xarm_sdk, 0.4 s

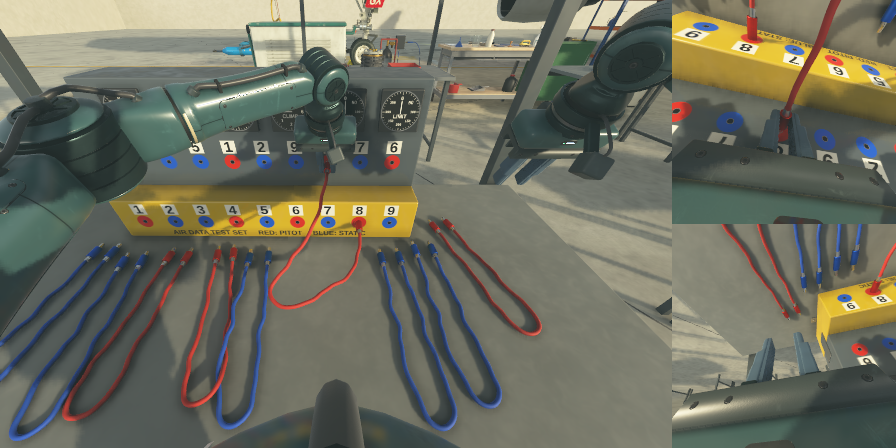R 500 -299 230, 43 0 -90, 0 100 0, 28. L 630 20 183, 43 0 -90, 1 100 0, 14. Base. Head 0 40. Camera 115 0 443, 77 0 -64, 0 -100 0
right.set_servo_cartesian([500.5, -299.3, 229.9, -179.9, 25.5, 179.8])
right.set_gripper_position(214)
left.set_servo_cartesian([630.3, 20.0, 182.6, 179.7, 25.3, 179.3])
left.set_gripper_position(105)
base.move(0.0, 0.0, 0.0)
head.move(0.1, 39.6)

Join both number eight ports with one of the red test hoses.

left.set_servo_cartesian([637.6, 19.7, 183.0, 179.7, 25.4, 179.3])
left.set_gripper_position(0)
base.move(-0.1, 0.0, 0.0)
head.move(0.0, 39.5)
